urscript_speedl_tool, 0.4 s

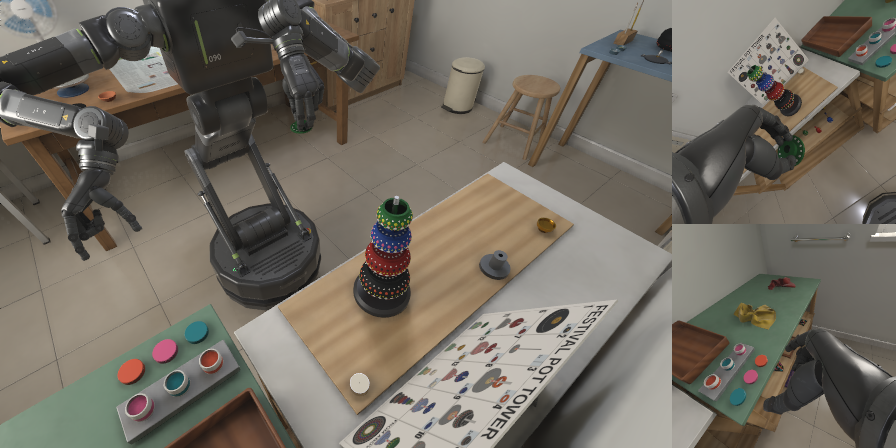R -446 518 449, 46 77 -44, -71 2 -70, 58, tips 15 -3 124, 15 97 125, 6 44 74, -10 41 66, -21 39 59. L -87 435 743, 0 100 -1, -47 1 88, 21, tips 14 -26 124, 23 -62 125, 6 -63 125, -10 -43 56, -22 -42 51. Base. Camera 1515, 0 73 68, 100 1 0

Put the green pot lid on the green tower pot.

speedl(in_tool([0.000, 0.000, 0.000, 0.00, 0.00, 0.00]), a=5) # right
rq_move(99) # right
set_thumb([0.000, 0.000, 0.000]) # right
set_index([0.000, 0.000, 0.000]) # right
set_middle([0.000, 0.000, 0.000]) # right
set_ring([0.000, 0.000, 0.000]) # right
set_little([0.000, 0.000, 0.000]) # right
speedl(in_tool([0.037, -0.023, -0.161, 0.00, 0.00, -0.29]), a=5) # left
rq_move(237) # left
set_thumb([0.004, 0.001, 0.001]) # left
set_index([0.000, 0.000, 0.000]) # left
set_middle([0.000, 0.000, 0.000]) # left
set_ring([0.000, 0.000, 0.000]) # left
set_little([0.000, 0.000, 0.000]) # left
set_base([0.000, 0.000, 0.000])
